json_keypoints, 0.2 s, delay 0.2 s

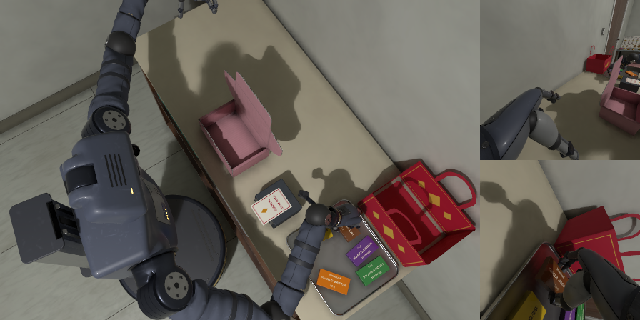R 637 -251 814, 9 -40 -91, 99 16 2, 47, tips 15 16 124, 23 78 125, 6 78 125, -10 40 61, -21 40 55. L 464 570 1029, -8 -59 -81, -91 37 -18, 96, tips 15 12 123, 23 -106 124, 6 -106 125, -10 -40 66, -21 -39 59. Base. Camera 235 -282 2054, 13 29 -95, 91 -41 0
{"right": {"points": [626.6, -203.5, 923.3, 604.0, -256.6, 813.0, 669.8, -245.8, 814.5], "thumb": [15.0, 16.0, 124.3], "index": [23.4, 77.6, 125.2], "middle": [6.3, 77.6, 125.1], "ring": [-9.9, 39.9, 61.2], "little": [-20.8, 39.9, 55.4]}, "left": {"points": [473.4, 639.9, 1125.9, 410.9, 590.9, 1018.9, 516.8, 548.2, 1039.4], "thumb": [15.1, 12.3, 123.0], "index": [23.2, -105.5, 124.3], "middle": [6.1, -106.2, 125.3], "ring": [-9.7, -40.3, 65.8], "little": [-20.8, -39.4, 59.4]}, "base": [0.0, 0.0, 0.000]}

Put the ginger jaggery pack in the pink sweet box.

{"right": {"points": [587.4, -182.3, 1002.0, 581.5, -236.1, 891.7, 630.6, -218.7, 893.0], "thumb": [16.4, 36.1, 120.3], "index": [22.5, 67.1, 123.7], "middle": [6.1, 66.0, 122.4], "ring": [-9.8, 40.4, 57.8], "little": [-21.2, 40.6, 52.4]}, "left": {"points": [472.9, 640.1, 1126.1, 410.4, 591.1, 1019.1, 516.3, 548.4, 1039.6], "thumb": [15.0, 12.0, 123.1], "index": [23.1, -105.7, 124.2], "middle": [6.2, -106.2, 125.3], "ring": [-9.8, -40.4, 65.7], "little": [-20.6, -39.5, 59.5]}, "base": [0.1, 0.0, -0.001]}
